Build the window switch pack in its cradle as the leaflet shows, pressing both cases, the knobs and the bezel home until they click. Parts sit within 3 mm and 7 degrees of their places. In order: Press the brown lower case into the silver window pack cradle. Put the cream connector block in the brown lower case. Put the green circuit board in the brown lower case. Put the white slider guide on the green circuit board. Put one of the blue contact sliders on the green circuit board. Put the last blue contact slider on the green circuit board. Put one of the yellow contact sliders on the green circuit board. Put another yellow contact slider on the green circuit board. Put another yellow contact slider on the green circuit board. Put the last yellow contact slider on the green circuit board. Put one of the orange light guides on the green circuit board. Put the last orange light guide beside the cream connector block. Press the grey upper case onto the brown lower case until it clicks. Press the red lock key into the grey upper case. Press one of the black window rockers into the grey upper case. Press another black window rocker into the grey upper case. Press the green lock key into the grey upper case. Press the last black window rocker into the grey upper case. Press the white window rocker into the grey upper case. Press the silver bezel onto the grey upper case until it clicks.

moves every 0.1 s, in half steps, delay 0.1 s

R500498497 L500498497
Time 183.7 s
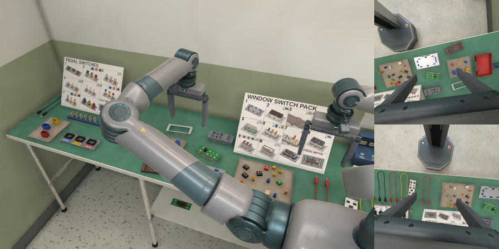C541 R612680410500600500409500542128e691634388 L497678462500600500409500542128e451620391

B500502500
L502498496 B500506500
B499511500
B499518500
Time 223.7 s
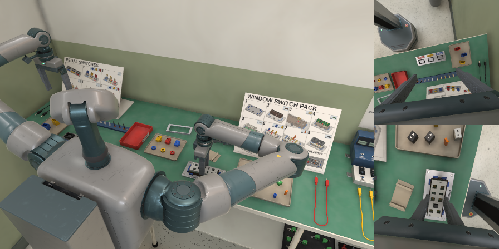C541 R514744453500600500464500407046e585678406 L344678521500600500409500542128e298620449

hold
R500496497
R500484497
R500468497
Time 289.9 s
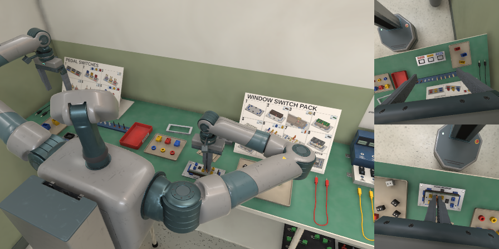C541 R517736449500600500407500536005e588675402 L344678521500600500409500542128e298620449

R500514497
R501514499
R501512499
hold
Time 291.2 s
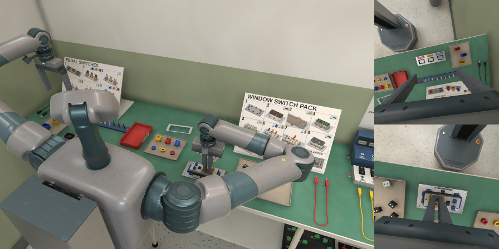C541 R517740449500600500407500536010e588677401 L344678521500600500409500542128e298620449

R500466497
R501470501500502500500
R509482525501506499500
R520492555501516499500
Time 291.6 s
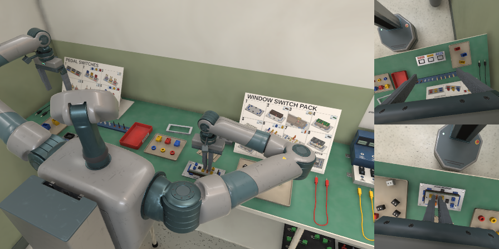C541 R517736449500600500407500536010e588674402 L344678521500600500409500542128e298620449

R533498597504548496500
R543500628509582495540e471496548
R548500643510610491540e462494562
R550500641511622488540e453496570
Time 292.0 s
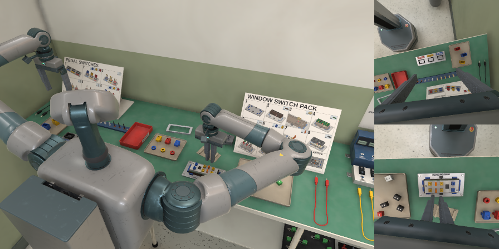C541 R522735463502600501418501557030e585674407 L344678521500600500409500542128e298620449

R550500636509628486522e441496581
R549498634508628485500
R550498633505622485500
R547500630504610486500
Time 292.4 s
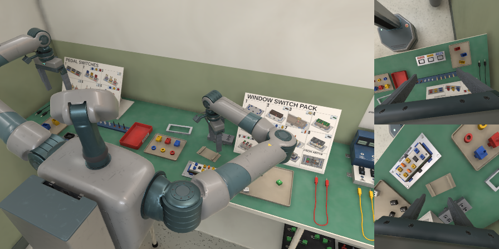C541 R529735485509600501469502595072e576672420 L344678521500600500409500542128e298620449

R539502608502584487500
R529504579503554492500
R518502543503526494500
hold
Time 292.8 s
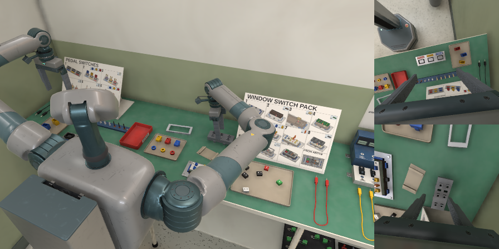C541 R537735506515599493530502595072e561672434 L344679521500600500409500542128e298620449

hold
hold
hold
hold
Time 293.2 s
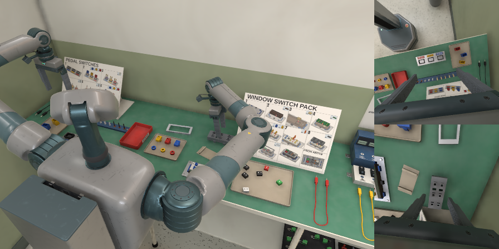C541 R538736510516598493537501593072e560672435 L344678520500600500409500542128e298620449

hold
R500516497508500517500
R500532497514500530500e540532461
R502550496514502530500
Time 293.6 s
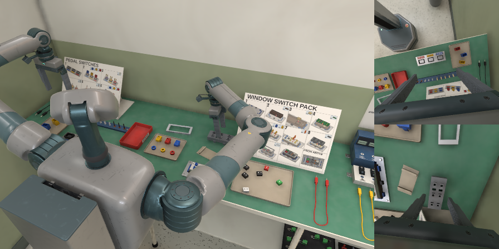C541 R538736510514599494536500593072e560673435 L344678521500600500409500542128e298620449

R500552497509500519500
R497540497
R497522500
R499508499
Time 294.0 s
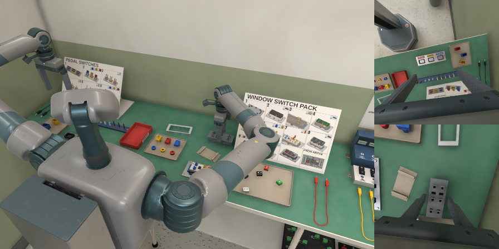C541 R538745510501600500536500593072e566679429 L344678520500600500409500542128e298620449

hold
hold
R502498496500500500473
hold
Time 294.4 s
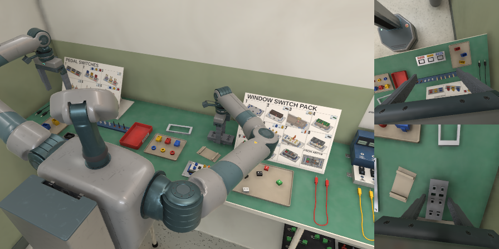C541 R538746510501600500536499593072e565680429 L344678521500600500409500542128e298620449

hold
hold
R501494499
R501472499
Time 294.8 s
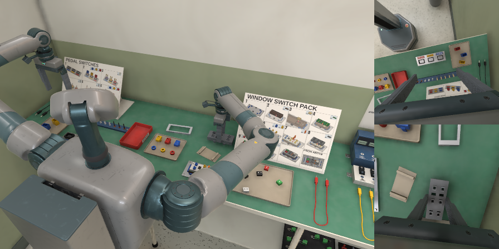C541 R538746510501600500536500593053e565680429 L344678521500600500409500542128e298620449

R500442494500496500500
R491410478500470500500
R482392459500438500500e523444487
R473396441499404501500e531442477
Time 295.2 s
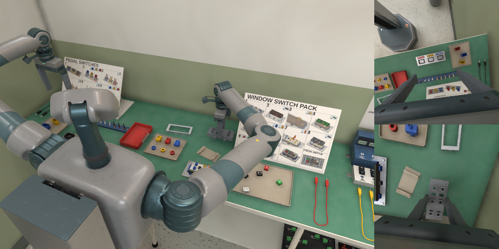C541 R537736508501600501527499596053e567676429 L344678521500600500409500542128e298620449

R468410429499384501500
R464432422499374501500
R464446422499370501500
R464460419497370500500
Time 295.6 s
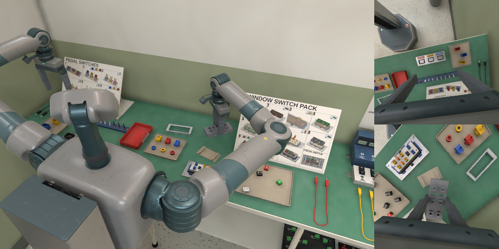C541 R531721497500600502461499592053e573667424 L344678521500600500409500542128e298620449

R466472418497370500500
R465488416497370500500e521492476
R466500418497370500500
R467512416496368501500
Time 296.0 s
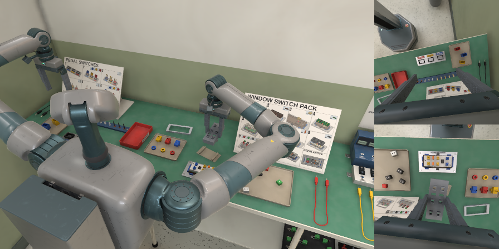C541 R525717483500600501407500538053e578666418 L344679521500600500409500542128e298620449

R469522418497368500500
R469534415499368501500
R469544415499370501500
R468552411499370501500e516528472
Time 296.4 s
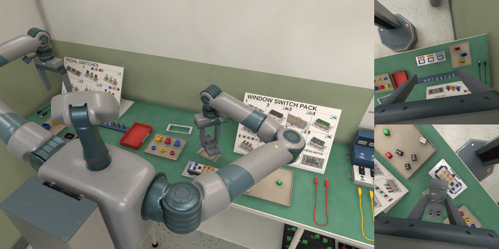C541 R520720471500600501405500470053e581668413 L344678521500600500409500542128e299621449

R469558412497376500500e513530475
R474560426499402501500
R481556447499432501500
R490538471499464501500
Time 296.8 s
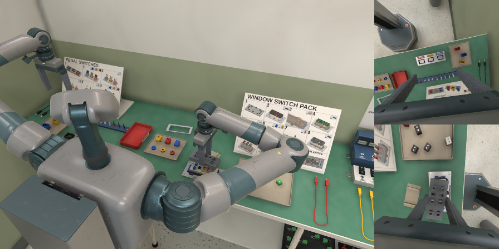C541 R514732456500600500454500411053e584673409 L344678521500600500409500542128e298620449

R495518486
hold
hold
hold
R503508497501500499500
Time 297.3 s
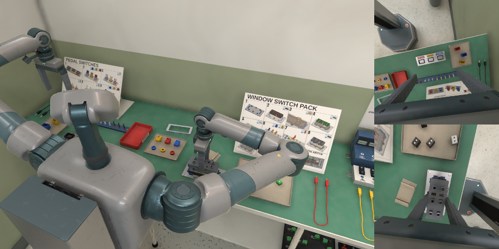C541 R513735453500600499464499407053e584677407 L344678521500600500409500542128e298620449

R504518496
R504522496503500500500
R504518496
R503514497
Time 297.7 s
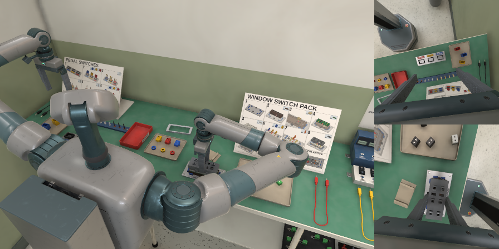C541 R514737453500600499464500407053e584678407 L344678521500600500409500542128e298620449

R500512497
R499512499
R499512499
R501508499
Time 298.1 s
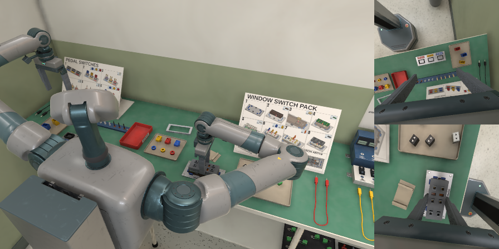C541 R514740453500600500464500407053e584680406 L344678521500600500409500542128e298620449

hold
hold
hold
R500504497
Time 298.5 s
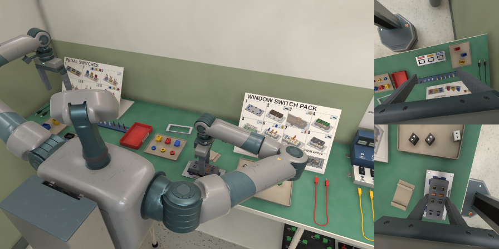C541 R514742453500600500464500407053e584681406 L344678521500600500409500542128e298620449

R500510497
R500516497
R500520497
hold
hold
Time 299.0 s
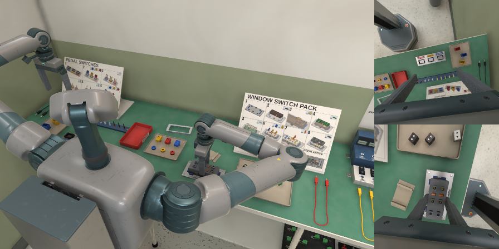C541 R514742453500600501464500407053e584681405 L344678520500600500409500542128e298620449

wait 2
R503510497
R503502497
R503498497
R501494499
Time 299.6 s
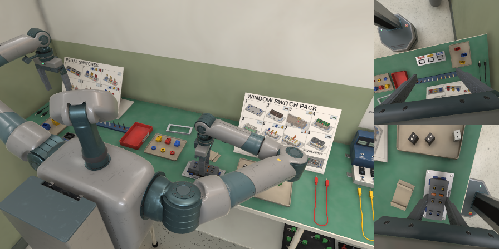C541 R514742453499600500464500407053e584681405 L344679521500600500409500542128e298620450

hold
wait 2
R500498497
hold
hold
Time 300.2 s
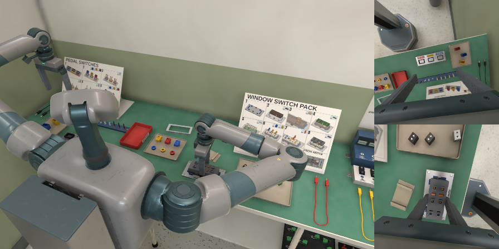C541 R514742453499600500464500407053e584681405 L344678521500600500409500542128e298620449

R500498497500500500500
R500498497500500500511
hold
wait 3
R503480497
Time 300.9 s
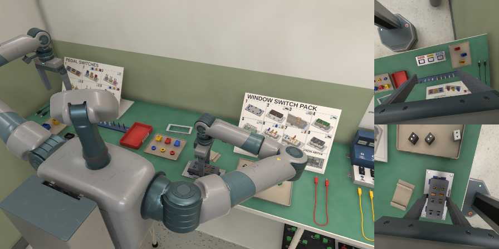C541 R514742453499600500464500407064e584681406 L344678521500600500409500542128e298620449

R503458497501500499500
R501450499
R501460499
R520478498500502500500
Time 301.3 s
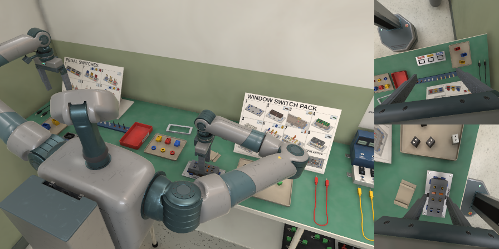C541 R514737453500600501464501407064e585678406 L344678521500600500409500542128e298620449

R545490499500506500500
R585498501500528500500
R617500504500556500465
R641502507500584500500
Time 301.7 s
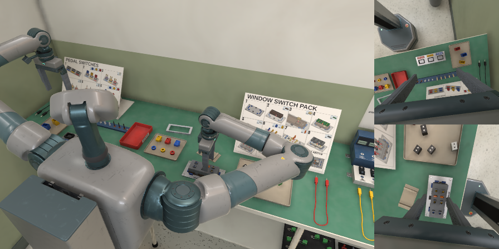C541 R520734454500600501460501408064e588676402 L344678521500600500409500542128e298620449

R650502507500602500500
R651502509500612500500
R648500509500616500500
R650500507500616497500e520486442
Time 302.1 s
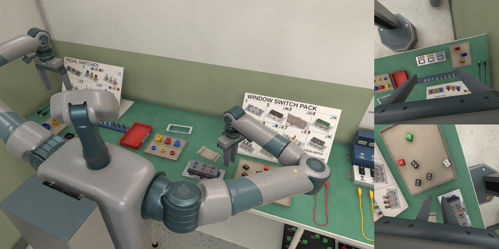C541 R545735455500600500417500444029e594675386 L344678520500600500409500542128e298620449

R650500507500614497500
R647502507500604497500
R638508507501590499500
R609516504501566499500
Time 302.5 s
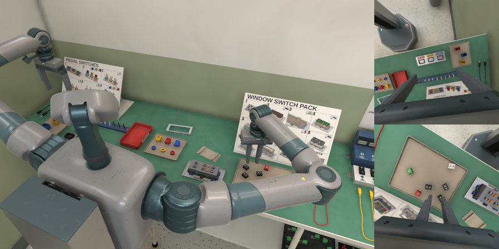C541 R571735457500600500400500509029e597674376 L344678521500600500409500542128e298621449

R573522504501540499500
R538520500500518497500
hold
hold
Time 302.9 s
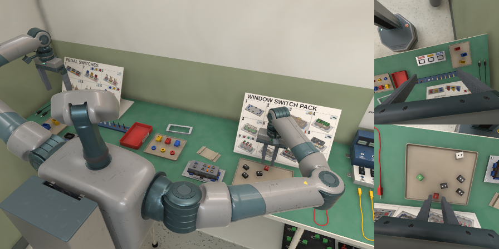C541 R586738458499600500408500540029e598675374 L344678521500600500409500542128e298621449

hold
hold
hold
R499498499
R497498500
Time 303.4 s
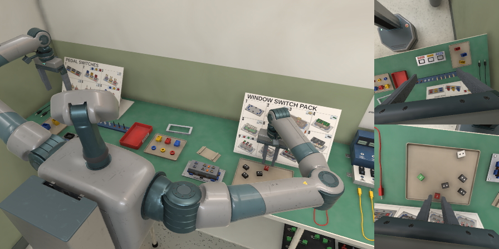C541 R587739458501600500408501540029e598675374 L344678521500600500409500542128e298621449

hold
hold
hold
R500514497501504501500
R500528497501508501500
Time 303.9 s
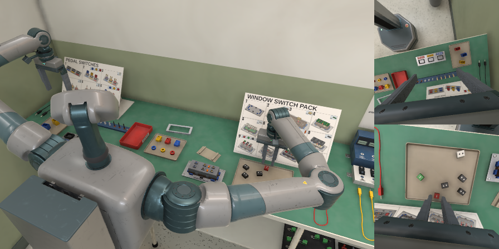C541 R587739458501600500408501540029e598675374 L344678521500600500409500542128e298621449

R500540497
R500540497
R500532497
R500518497
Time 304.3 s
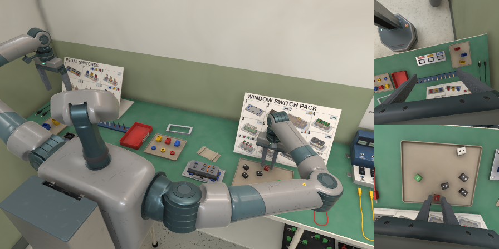C541 R587745458500600500410500543029e598677373 L344678521500600500409500542128e298621449

R499508499
hold
hold
R500498497500500500481
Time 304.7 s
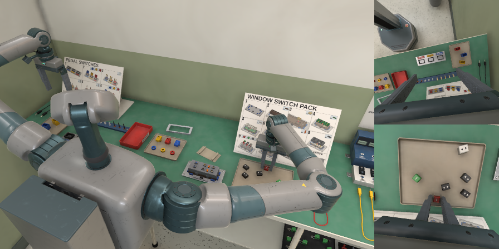C541 R587747458500600500410500543029e597679373 L344678521500600500409500542128e298621449

hold
hold
hold
R500496497
R500480497
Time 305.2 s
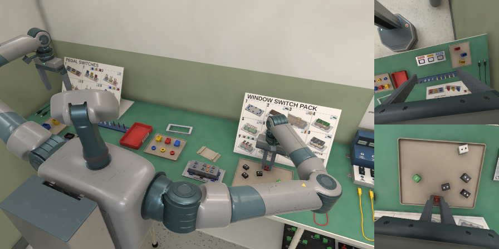C541 R587747458500600500410500543019e597679373 L344678521500600500409500542128e298621449

R499460499
R486432499
R468418497e502466509
R434422495e501466516
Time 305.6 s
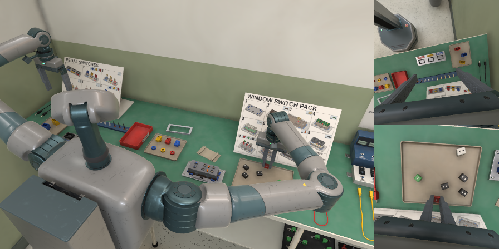C541 R586743458500600500410500543019e598677373 L344678521500600500409500542128e298621449

R403440494500498500500
R380464493500496500500
R369480492499496501500
R366492492499496501500
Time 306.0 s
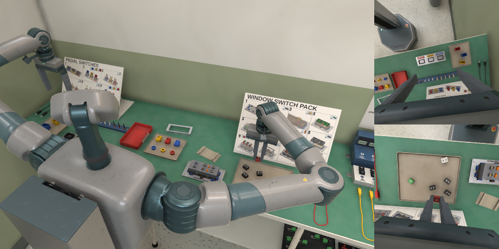C541 R572731457501600501409500542019e598672376 L344678520500600500409500542128e298620449

R365496490500496503500
R365498490500494503500
R365498490
R365500490499496501500e466506582
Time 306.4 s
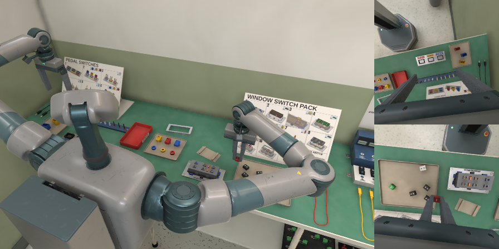C541 R551730457501600501409500540019e595674386 L344678521500600500409500542128e298620449

R365500490499496501500
R366500492
R369498492500496503500
R377500492
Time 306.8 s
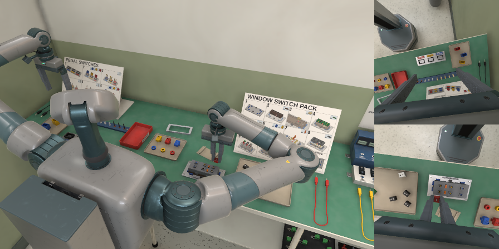C541 R525730455501600500407501538019e588675401 L344678521500600500409500542128e298620449

R393504492501496501500
R424514493
R455522495
R482518495
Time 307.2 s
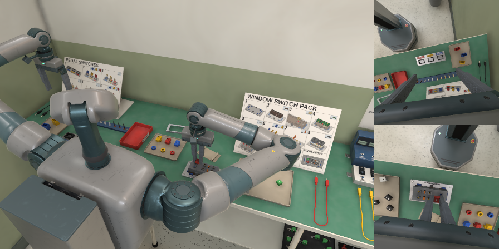C541 R507730455500600500407500536019e579677415 L344678521500600500409500542128e298620449

R494510497
hold
hold
hold
